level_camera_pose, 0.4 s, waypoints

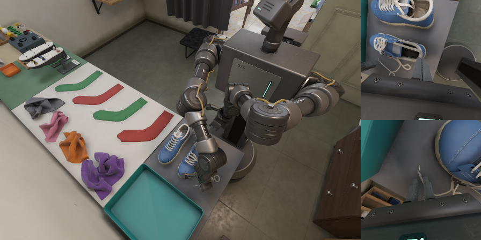R 71 876 213, 0 100 1, -25 -1 97, 14. L 131 780 460, -36 93 -5, 56 26 79, 0. Base. Camera 920, -4 83 56, 100 4 0
R518719303500600501475499597014 L533695365464593495556526579000 B500500500

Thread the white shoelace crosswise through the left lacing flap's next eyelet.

R517719303500600500474500597014 L533695365465593495556526579000 B500500501
